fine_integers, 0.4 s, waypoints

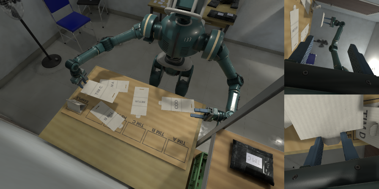R 508 -543 171, 0 -2 -100, 100 6 0, 35. L 433 252 221, 26 -96 0, 1 0 100, 70. Base. Camera 902 109 1050, -48 -21 -85, -40 92 0
50839,-54315,17108,21389,22811,-297,3546,43302,25153,22053,15581,2173,2003,7000,0,0,0

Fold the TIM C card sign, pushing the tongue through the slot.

50868,-54232,17146,21387,22808,-350,3333,43324,25261,22004,15573,2187,2007,7000,-213,-461,-199
